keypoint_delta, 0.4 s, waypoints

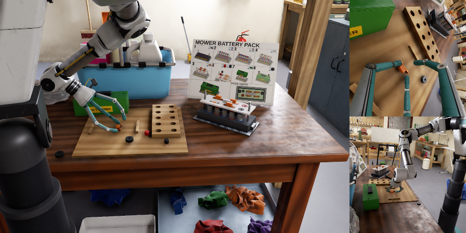R -224 557 981, 70 71 4, 41 -36 -84, 46, tips 0 -26 200, 23 13 199, -32 16 202. Base. Camera 596, 0 47 88, 100 0 0

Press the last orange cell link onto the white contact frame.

R500499501503498494496504503t500500500i500500500m509497498 B500500500
